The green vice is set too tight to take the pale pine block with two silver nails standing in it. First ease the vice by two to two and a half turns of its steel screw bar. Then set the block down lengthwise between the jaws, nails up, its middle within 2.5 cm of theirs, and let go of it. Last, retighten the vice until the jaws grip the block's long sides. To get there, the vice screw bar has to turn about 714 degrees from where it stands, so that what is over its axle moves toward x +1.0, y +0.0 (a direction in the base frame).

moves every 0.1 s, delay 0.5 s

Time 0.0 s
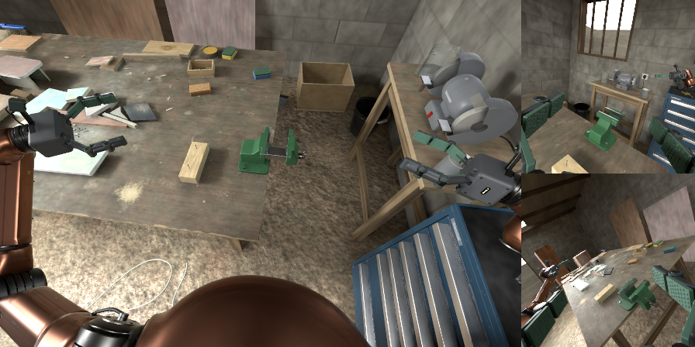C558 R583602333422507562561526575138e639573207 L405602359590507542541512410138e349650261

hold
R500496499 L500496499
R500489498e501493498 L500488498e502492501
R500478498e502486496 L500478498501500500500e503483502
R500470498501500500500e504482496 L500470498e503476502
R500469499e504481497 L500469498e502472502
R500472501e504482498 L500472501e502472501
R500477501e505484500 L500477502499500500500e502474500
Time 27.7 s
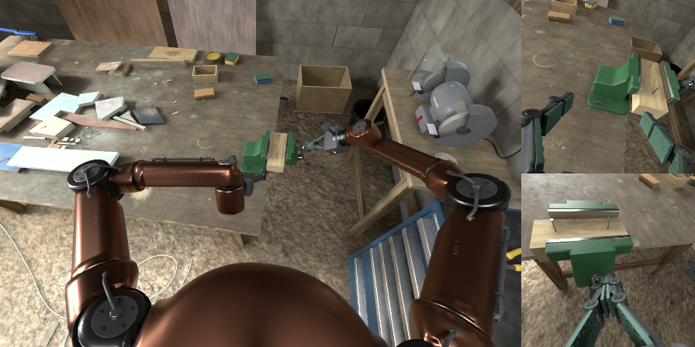C558 R544688402440572535516468593000e613612301 L483677368511562578599500485115e388629324

R507497503500499500510
R517494506500499500540
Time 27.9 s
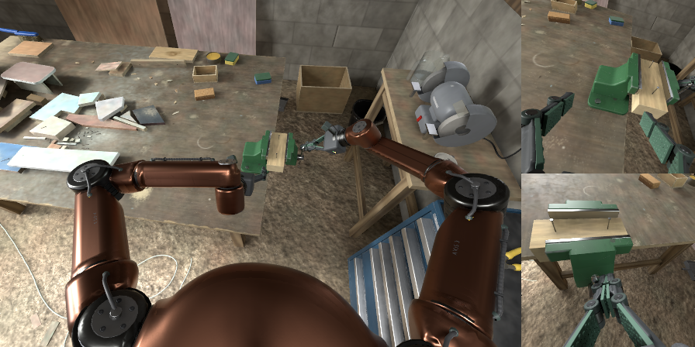C558 R544688403440572535516468593000e612612302 L483677369511562578599500485115e388629325

R530485505500499500540
R537475500500500500540
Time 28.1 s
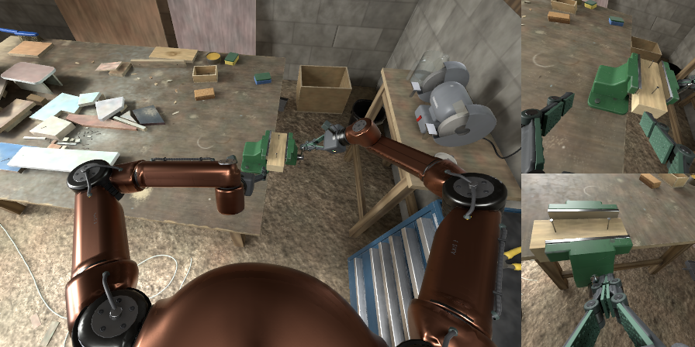C558 R544688403440572534516469594000e612612302 L483677368511562578599500485115e388629324

R538463494500500500540
R533456489500500500540
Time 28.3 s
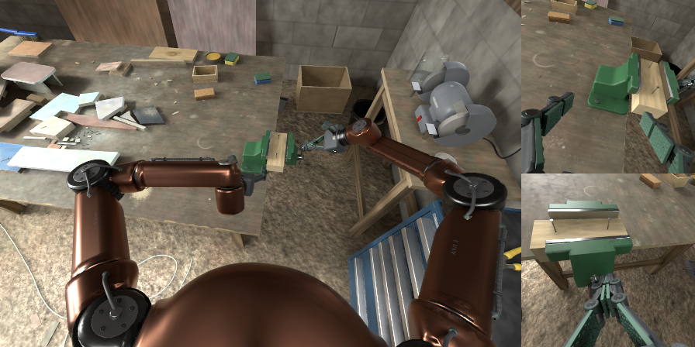C558 R544688403440572534516469594000e612612302 L483677368511562578599500485115e388629324

R526458489500500500540
R519467490500500500540e512476488
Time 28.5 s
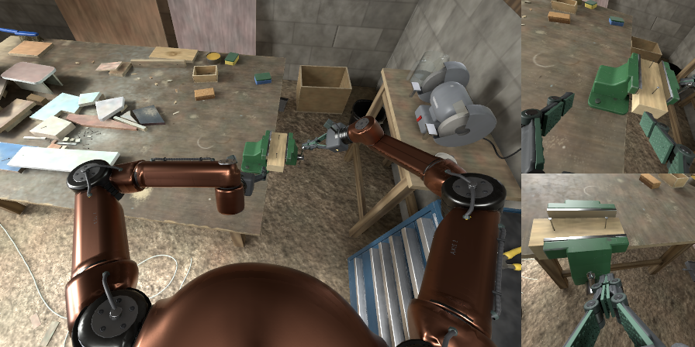C558 R547687405439572534515469594000e612613302 L483677369511562578599500485115e388629325

R512480494500500500539e506484494
Re502492498
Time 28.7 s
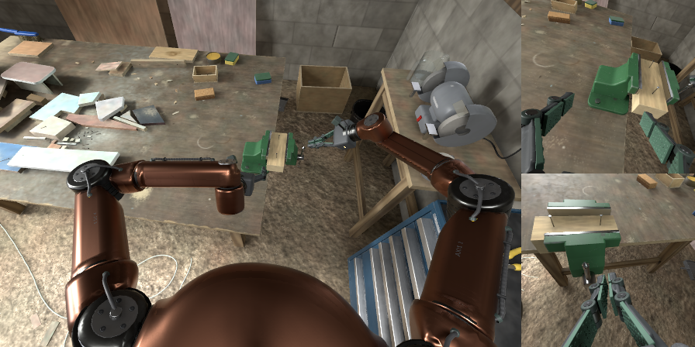C558 R554683404439572534515469594009e614612301 L483677368511562578599500485115e388629324

R501497499
hold
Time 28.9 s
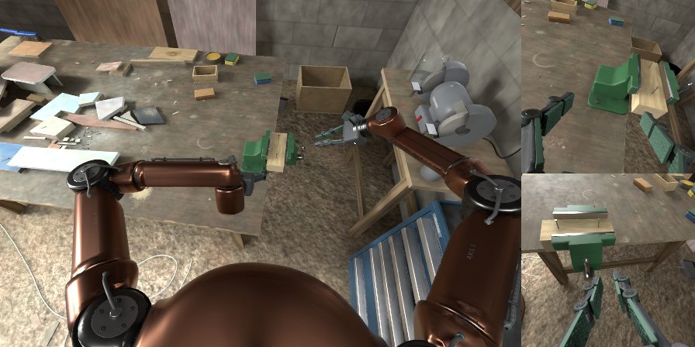C558 R560675403439572534515468594026e618608298 L483677369512562578599500485115e388629325

hold
hold
